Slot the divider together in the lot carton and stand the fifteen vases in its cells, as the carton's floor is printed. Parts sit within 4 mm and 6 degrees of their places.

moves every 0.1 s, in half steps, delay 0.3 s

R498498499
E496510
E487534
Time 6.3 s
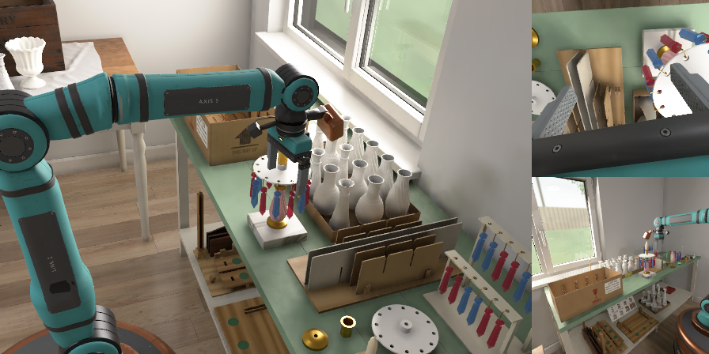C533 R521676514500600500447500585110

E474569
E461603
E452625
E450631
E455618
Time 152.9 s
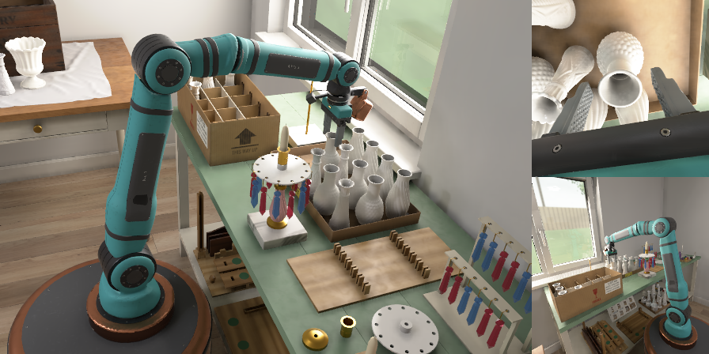C533 R563708623500600500463500593054

R498498499500500500490
R498498499500500500490
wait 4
R498480499
R498458499
R497422501
R494390504
R485360516
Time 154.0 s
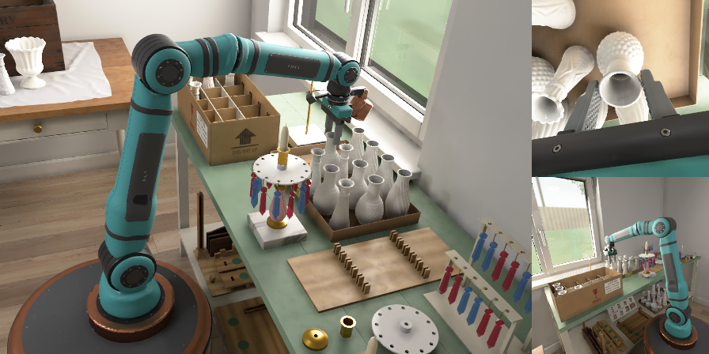C533 R563706623500600500463500593047

R470344531
R450346556
R433358577
R414384599
R402408612
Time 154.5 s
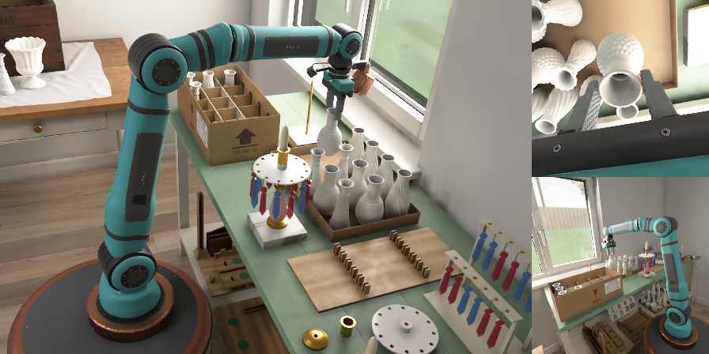C533 R559681627500600500463500593047

R391436623
R387456629
R382472634
R382484636
R382492636
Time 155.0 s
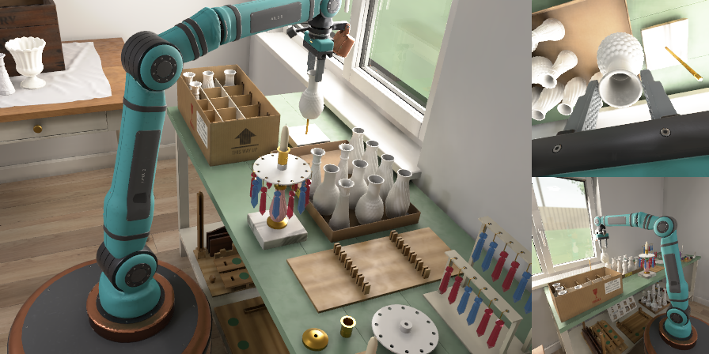C533 R541664649500600500463500593047

R382496636
R380498635
R380500635
R382500636
R382500636
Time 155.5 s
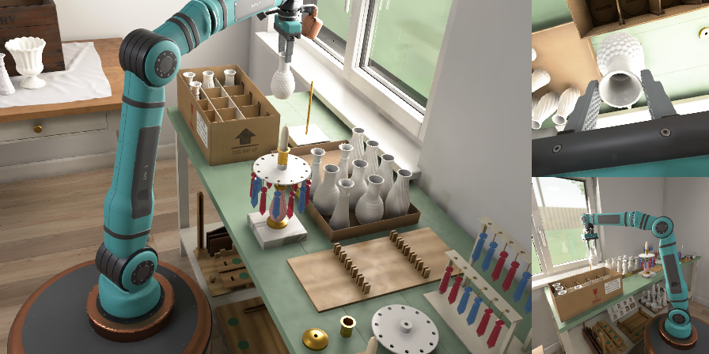C533 R518662675500600500463500593047

R384498635
R386500629
R398504617
R413510599
R438516570
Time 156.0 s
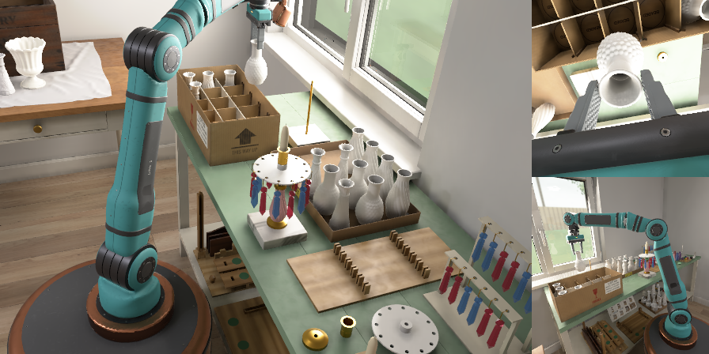C533 R495662702500600500463500593047

R459520544500500500500
R479514520
hold
hold
hold
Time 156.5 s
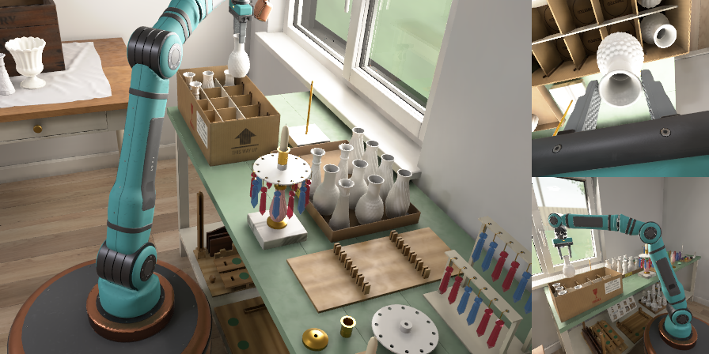C533 R483665716500600500463500593047

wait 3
R501496496
hold
hold
R500512496
R498532495
R498564495
R497590497
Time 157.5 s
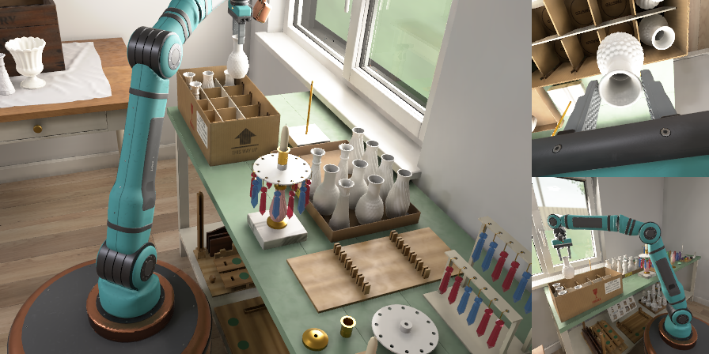C533 R483666717500600500463500593047

R499614497
R499630497
R500632496
R500626496
R500606496
